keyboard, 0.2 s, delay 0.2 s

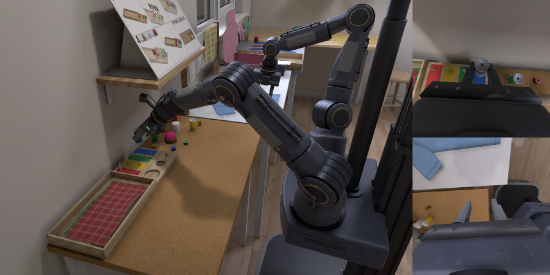R 239 513 1230, -9 100 3, 95 9 -29, 46. L -263 558 997, -70 68 22, 30 -1 96, 27. Base. Camera 1405, -1 50 87, 100 1 0

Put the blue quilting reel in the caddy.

L> x4
